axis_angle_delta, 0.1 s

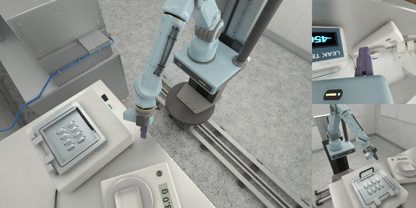R 650 206 102, 44 38 -81, -51 85 12, 0. Camera 771 413 753, -32 -37 -87, -75 66 0

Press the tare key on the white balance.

position: 1.8 4.6 0.7; rotation: -0.47 -0.22 0.85 7.0; gripper: 0.0
